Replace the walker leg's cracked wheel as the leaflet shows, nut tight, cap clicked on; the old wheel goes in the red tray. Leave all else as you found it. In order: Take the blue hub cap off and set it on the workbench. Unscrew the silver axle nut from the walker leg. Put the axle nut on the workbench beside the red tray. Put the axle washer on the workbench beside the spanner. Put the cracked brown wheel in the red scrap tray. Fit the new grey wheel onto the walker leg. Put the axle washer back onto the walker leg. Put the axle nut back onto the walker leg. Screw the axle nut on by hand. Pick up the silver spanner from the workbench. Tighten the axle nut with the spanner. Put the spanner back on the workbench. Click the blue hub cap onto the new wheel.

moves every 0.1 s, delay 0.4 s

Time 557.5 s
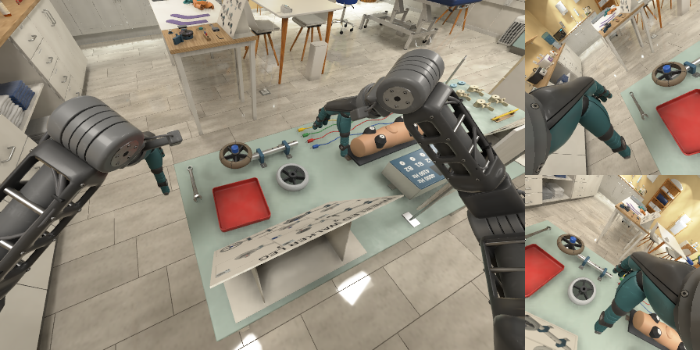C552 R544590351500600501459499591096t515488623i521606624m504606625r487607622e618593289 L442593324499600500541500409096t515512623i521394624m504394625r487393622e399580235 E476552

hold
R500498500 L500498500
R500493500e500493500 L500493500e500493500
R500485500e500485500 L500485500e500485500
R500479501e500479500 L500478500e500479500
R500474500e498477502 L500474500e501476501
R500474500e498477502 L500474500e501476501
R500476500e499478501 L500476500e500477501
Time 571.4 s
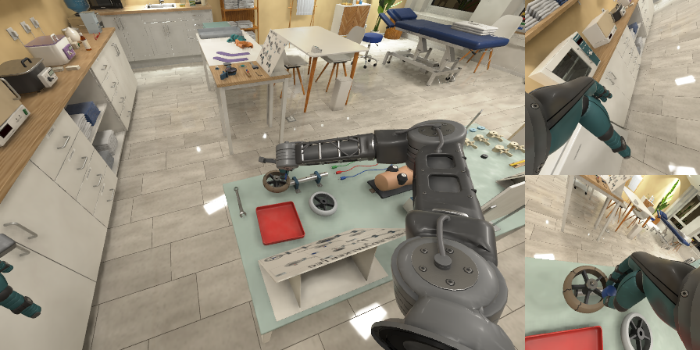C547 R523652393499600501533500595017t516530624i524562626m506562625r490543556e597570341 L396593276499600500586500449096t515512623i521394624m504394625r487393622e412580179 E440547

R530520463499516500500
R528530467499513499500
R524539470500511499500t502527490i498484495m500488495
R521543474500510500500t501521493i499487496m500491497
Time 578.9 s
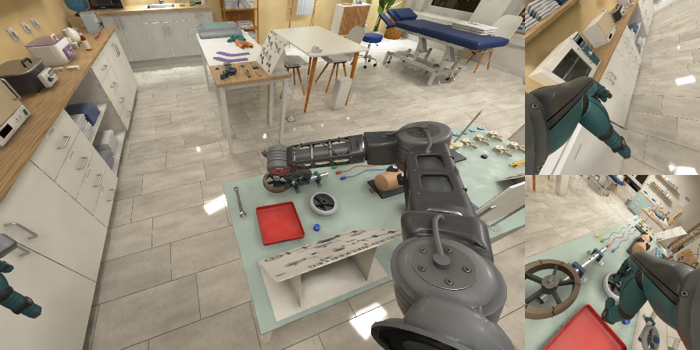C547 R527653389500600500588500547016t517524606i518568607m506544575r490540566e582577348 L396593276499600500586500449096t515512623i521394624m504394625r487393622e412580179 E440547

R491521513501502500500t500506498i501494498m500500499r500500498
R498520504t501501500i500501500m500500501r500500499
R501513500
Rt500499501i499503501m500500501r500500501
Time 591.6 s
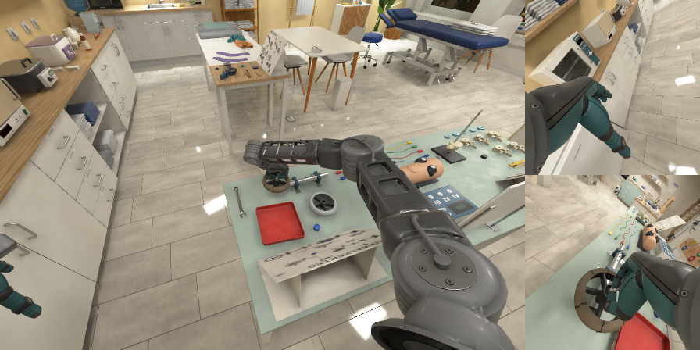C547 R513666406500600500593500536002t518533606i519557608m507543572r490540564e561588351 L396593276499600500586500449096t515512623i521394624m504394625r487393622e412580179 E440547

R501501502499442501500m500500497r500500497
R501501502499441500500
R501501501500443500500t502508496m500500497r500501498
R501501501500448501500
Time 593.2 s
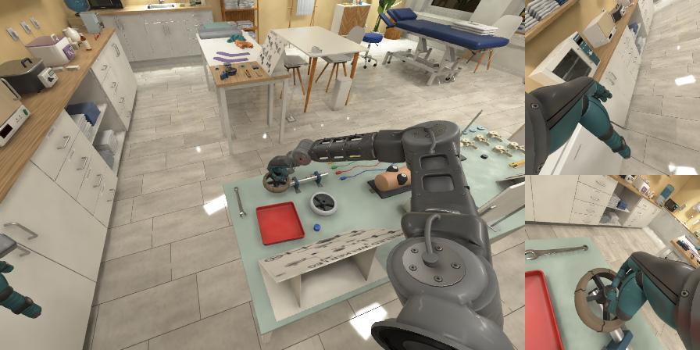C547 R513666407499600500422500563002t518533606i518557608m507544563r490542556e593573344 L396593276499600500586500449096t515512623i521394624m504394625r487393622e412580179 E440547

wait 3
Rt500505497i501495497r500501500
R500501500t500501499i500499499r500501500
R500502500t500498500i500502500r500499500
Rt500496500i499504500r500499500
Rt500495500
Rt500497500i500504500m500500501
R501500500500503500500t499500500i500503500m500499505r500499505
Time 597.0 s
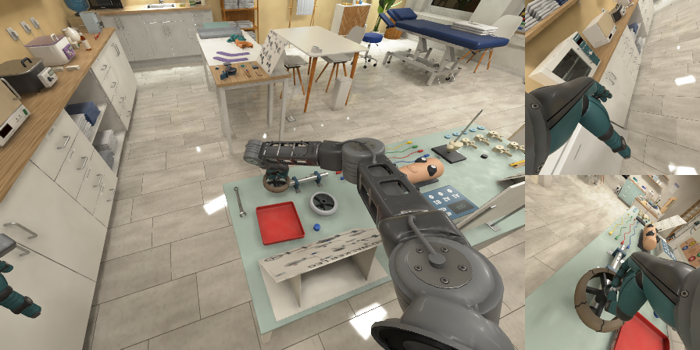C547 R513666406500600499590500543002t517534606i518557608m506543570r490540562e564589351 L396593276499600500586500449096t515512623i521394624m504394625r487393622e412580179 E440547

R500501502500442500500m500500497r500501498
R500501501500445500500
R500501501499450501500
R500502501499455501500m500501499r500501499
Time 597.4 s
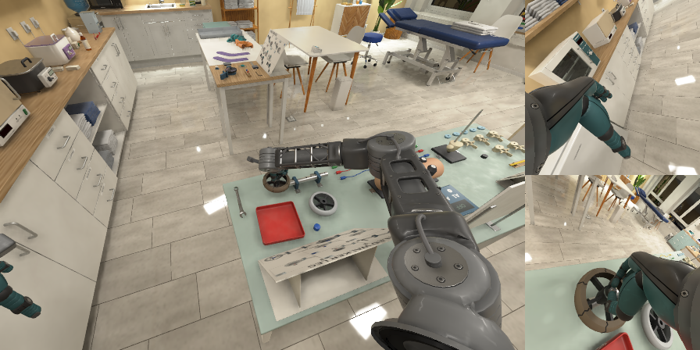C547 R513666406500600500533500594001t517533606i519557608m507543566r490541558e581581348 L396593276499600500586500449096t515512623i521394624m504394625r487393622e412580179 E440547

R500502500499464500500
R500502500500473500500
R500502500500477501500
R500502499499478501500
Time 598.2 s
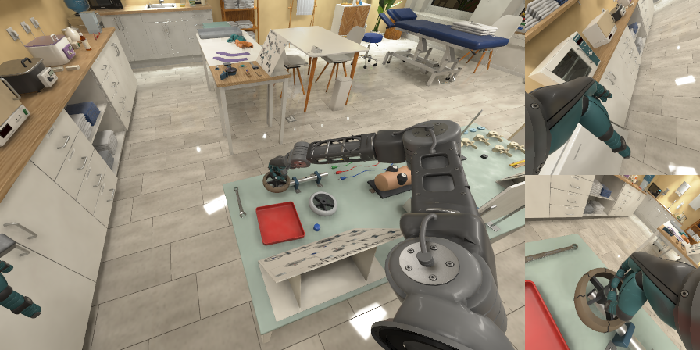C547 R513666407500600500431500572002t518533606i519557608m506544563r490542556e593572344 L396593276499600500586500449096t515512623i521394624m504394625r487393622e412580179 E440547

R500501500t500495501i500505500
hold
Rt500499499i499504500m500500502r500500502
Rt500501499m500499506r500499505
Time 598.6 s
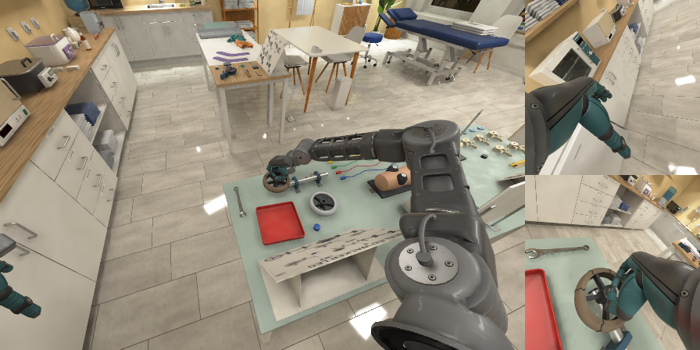C547 R513666407500600500422500562004t518532606i519558608m507544563r490542556e592573344 L396593276499600500586500449096t515512623i521394624m504394625r487393622e412580179 E440547

Rm500499507r500498506
R501500500500507500500t500501500m500500506r500499505
R501500500500516500500i500500499m500500505r500499504
R501500500500521500500r500500503
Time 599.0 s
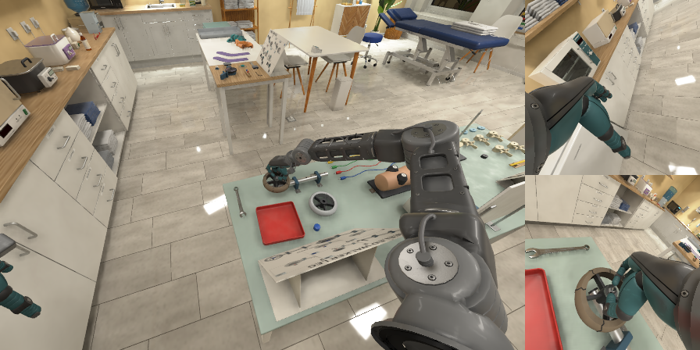C547 R513666407500600500422500563009t518529606i518564608m506544566r490542559e592573344 L396593276499600500586500449096t515512623i521394624m504394625r487393622e412580179 E440547

R500500500501522500500m500500502
R500500500501523500500
R500500500500529500500
R500500500500539500500
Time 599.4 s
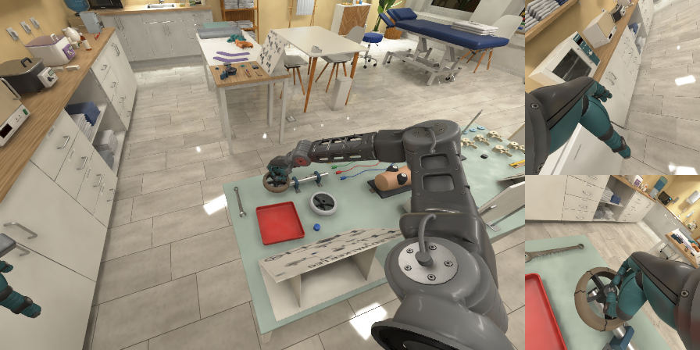C547 R513666407500600499435500576008t518530606i518564608m506543573r490540565e593572344 L396593276499600500586500449096t515512623i521394624m504394625r487393622e412580179 E440547

R500499500501547499500
R499499499501553499500
R499499499501556499500e465521512
R500500498500558499500
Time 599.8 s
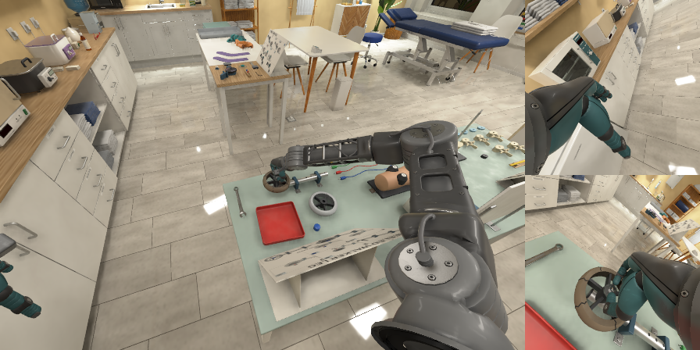C547 R514666407500600499472501596008t518530607i518564607m506543574r490540566e591574345 L396593276499600500586500449096t515512623i521394624m504394625r487393622e412580179 E440547

R499499498500558499500
R500501498500558499500
R499501498500551499500i500496501e458517504
R499501498499530499500
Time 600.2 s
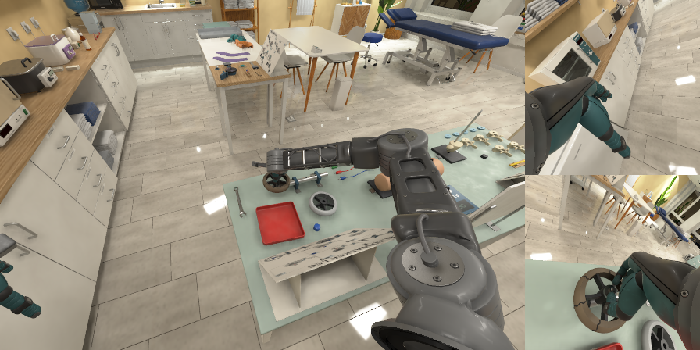C547 R513666407499600500549500587008t518530607i518564607m506543574r490540566e578582349 L396593276499600500586500449096t515512623i521394624m504394625r487393622e412580179 E440547

Ri500495500
Ri501494500
R500500499500500500500i501495500
Ri501495500
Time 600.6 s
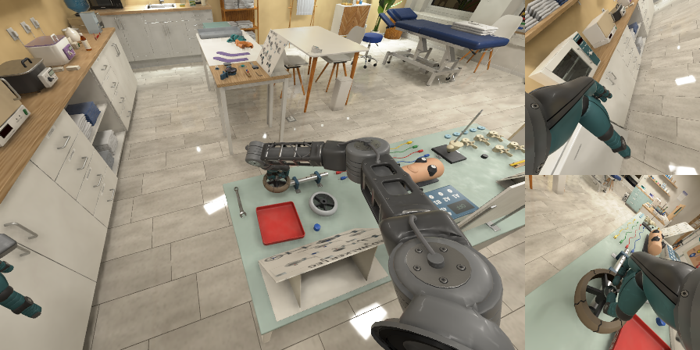C547 R513666406500600500593500537007t518530607i518561608m506543574r490540566e563589351 L396593276499600500586500449096t515512623i521394624m504394625r487393622e412580179 E440547

Rt500502499i500498498
Rt500505498i500496497m500500498r500500499
Rt500507497i501494496m500500497r500500497
Rt500507497i501493496m500500497
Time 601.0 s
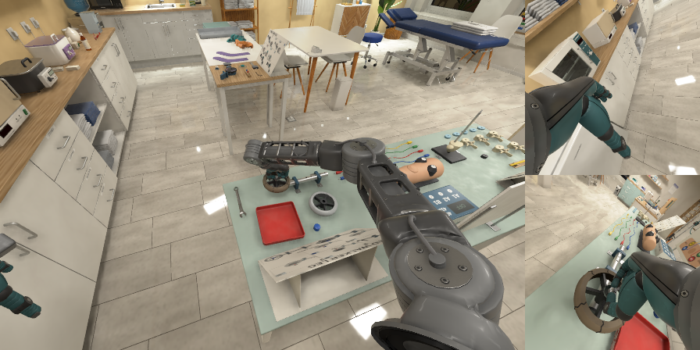C547 R514666406500600500593500536004t518530606i519556609m507543574r490540566e563589351 L396593276499600500586500449096t515512623i521394624m504394625r487393622e412580179 E440547

R500501500500493500500i502492495m500500497r500500497
R500501501500472500500m500500497r500500497
R500501502500453500500m500500497
R501501502499444501500t501505497m500500497r500500497
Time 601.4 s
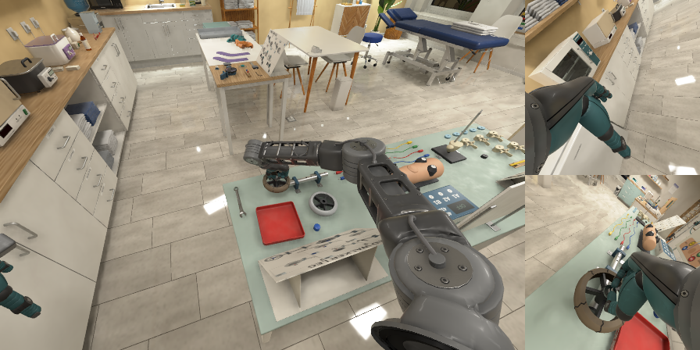C547 R513666406500600500593500536002t518533606i518557608m507543571r490540563e562589351 L396593276499600500586500449096t515512623i521394624m504394625r487393622e412580179 E440547

R500501502499442501500
R500501502500442500500m500500497r500501497
R500501502500444500500
R500501501499448501500
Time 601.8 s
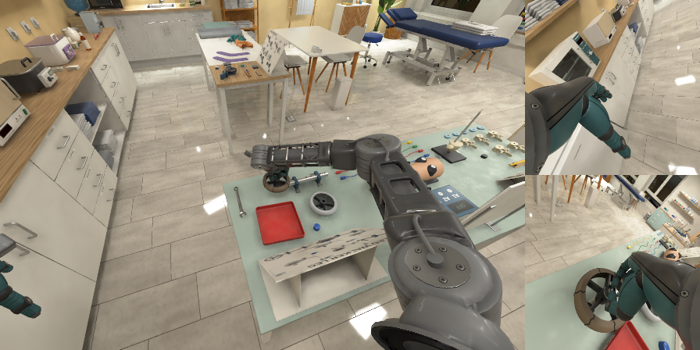C547 R513666406500600500559500581001t517534606i519557608m507543568r490540560e575584349 L396593276499600500586500449096t515512623i521394624m504394625r487393622e412580179 E440547

R500502501499453501500m500501498r500501499
R500502500500461501500
R500502500500469501500
R500502500499475500500
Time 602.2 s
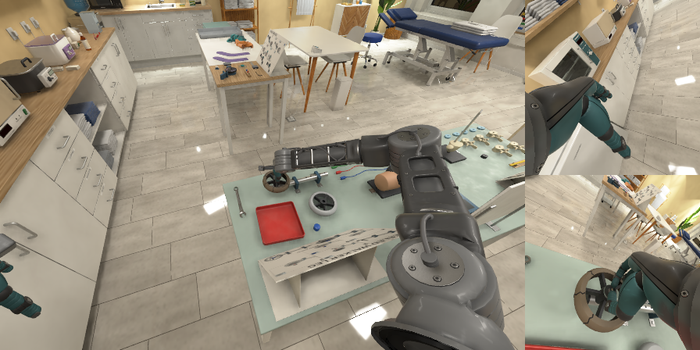C547 R513666407500600499483501599001t518534606i519557608m507543565r490541557e589575345 L396593276499600500586500449096t515512623i521394624m504394625r487393622e412580179 E440547

R500502500499478500500
R500502499500478500500
R500502499500482501500t500503499i500496498
R500502500500490500500t500501500i500499500
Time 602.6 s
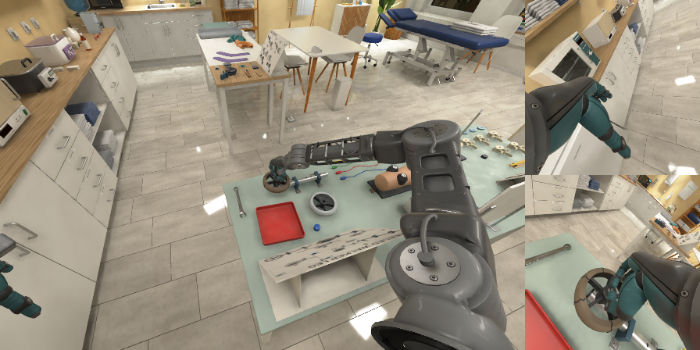C547 R513666407500600500439500579002t518534606i519557608m507544563r490542556e593572343 L396593276499600500586500449096t515512623i521394624m504394625r487393622e412580179 E440547

R500502500500497500500t500498500i500502500
Rt500495500i500504500
Rt500495501i500504500
Rt500498500i500504500m500500501
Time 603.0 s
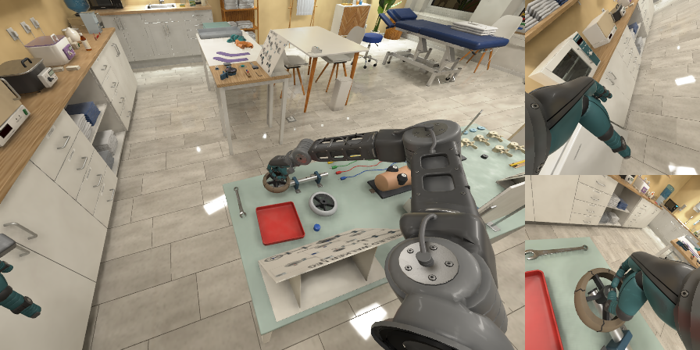C547 R513666407500600500422500562002t518534606i519557608m507544563r490542556e593572344 L396593276499600500586500449096t515512623i521394624m504394625r487393622e412580179 E440547

Rt500501500i499503500m500499505r500499505
Rm500500506r500498506
R500500500500504500500m500500506r500498506
R501500500500513500500m500500506r500499505
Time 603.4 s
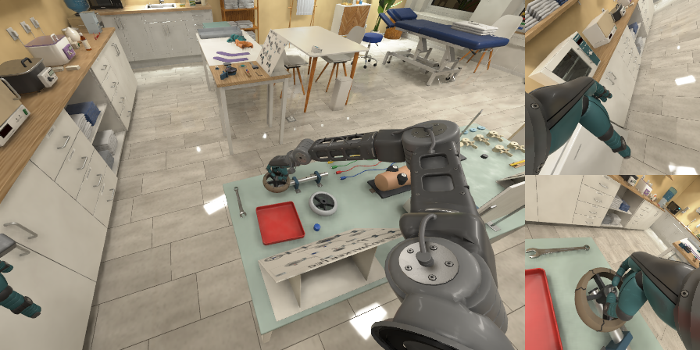C547 R513666407500600500422500562009t518529607i519562608m507544563r490542556e593573344 L396593276499600500586500449096t515512623i521394624m504394625r487393622e412580179 E440547

R501500500500520499500
R501500500500522499500
R500499500500522500500m500500501
R500499500501525500500r500500501
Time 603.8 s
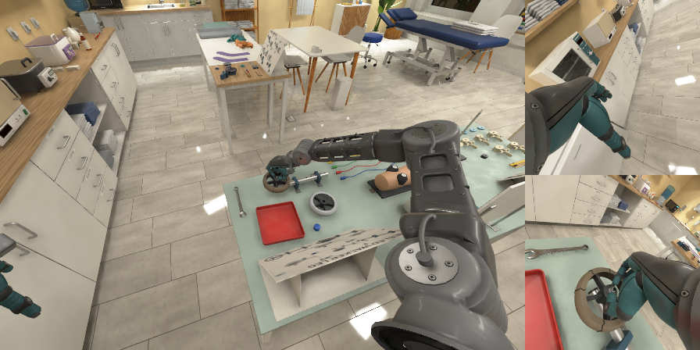C547 R513666407500600500427500568008t518530606i518564608m507544571r490540564e593572344 L396593276499600500586500449096t515512623i521394624m504394625r487393622e412580179 E440547

R500500500501535500500
R500500500501544500500
R499500499501551500500
R500499499501555499500e470520511
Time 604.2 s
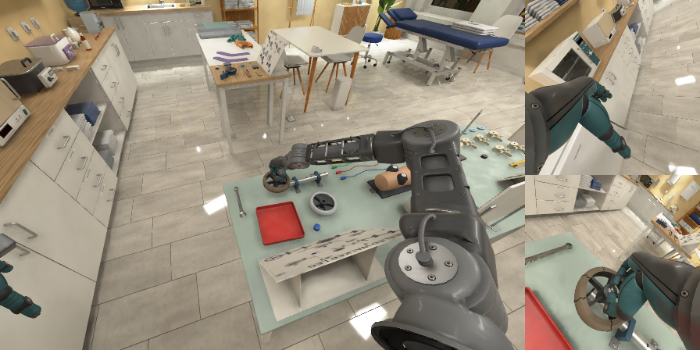C547 R513666407500600499453501588008t518530606i518564608m507544574r490540566e592573344 L396593276499600500586500449096t515512623i521394624m504394625r487393622e412580179 E440547

R500500499500557499500
R499499499500558499500
R499501498500558499500e454521508
R499501497500557499500i500496500
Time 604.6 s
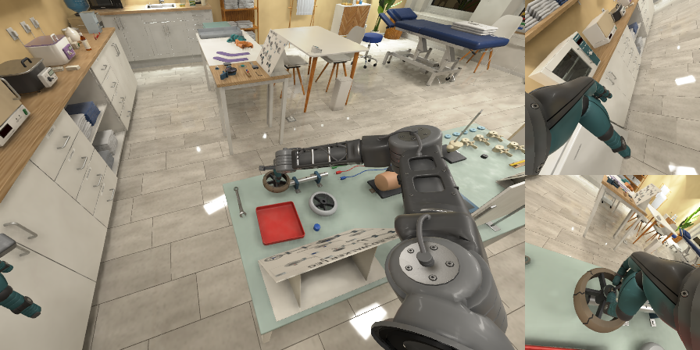C547 R514666407500600500522500598008t518530606i518564608m507544574r490540566e584579347 L396593276499600500586500449096t515512623i521394624m504394625r487393622e412580179 E440547

R499500498499539499500i500494500
R500501498499517499500
Ri501494500
Ri501494500
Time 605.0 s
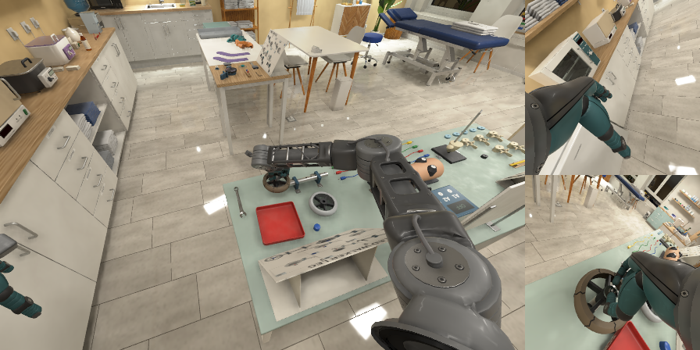C547 R513666406499600501587500550008t518530606i518563608m507544574r490540566e566588350 L396593276499600500586500449096t515512623i521394624m504394625r487393622e412580179 E440547

Ri501497499
Rt500503499i500498498r500500499
Rt500506498i500496496m500500498r500500498
R499500500500498500500t500508497i501493496m500500497r500500497
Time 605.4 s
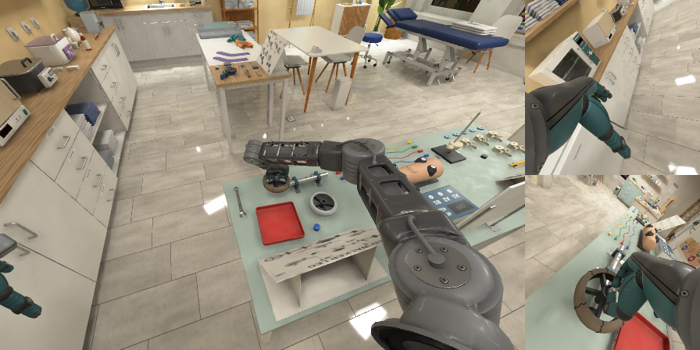C547 R514666406500600500593500536004t518530606i519556609m507544574r490540566e562590351 L396593276499600500586500449096t515512623i521394624m504394625r487393622e412580179 E440547

R500500501500481500500i502492495m500500497r500500497
R500500501499459501500t501507497i502490495m500500497r500500497
R501500501499446501500m500500497r500500497
R500501502500443500500m500500497r500500497
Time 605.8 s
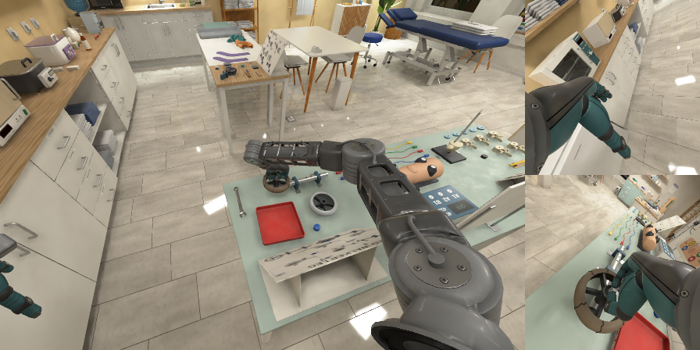C547 R513666406500600500593500537002t518533606i518557608m507544572r490540564e563590351 L396593276499600500586500449096t515512623i521394624m504394625r487393622e412580179 E440547

R500501502500442500500
R500501501499442501500i502491495m500500497r500501497
R500501501499447501500
R500501500500452501500t500507496m500500497r500501498
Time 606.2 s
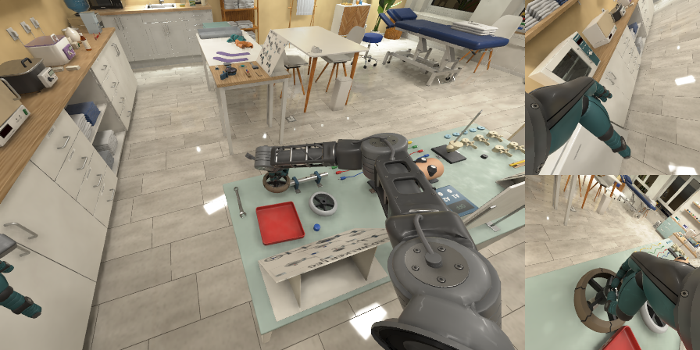C547 R513666406500600500548500588002t518533607i519556609m507544568r490540560e578583349 L396593276499600500586500449096t515512623i521394624m504394625r487393622e412580179 E440547

R499502500500457501500
R500502499499466500500m500501498r500501499
R500502499499474500500
R500502499499477500500
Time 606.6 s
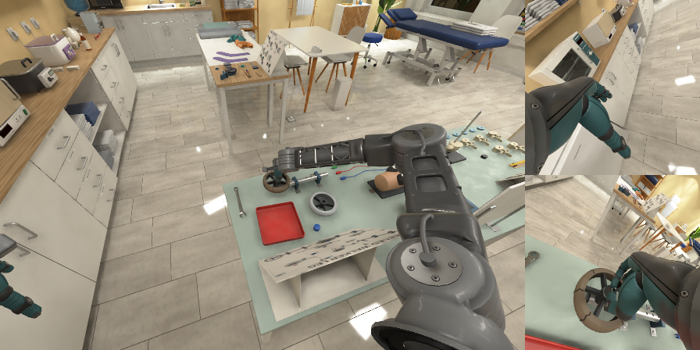C547 R513666407500600500473500596002t518533607i520556609m507544565r490541557e590574345 L396593276499600500586500449096t515512623i521394624m504394625r487393622e412580179 E440547

R500502499499478501500r500501499
R500502499500480501500
R500502499500487500500
hold
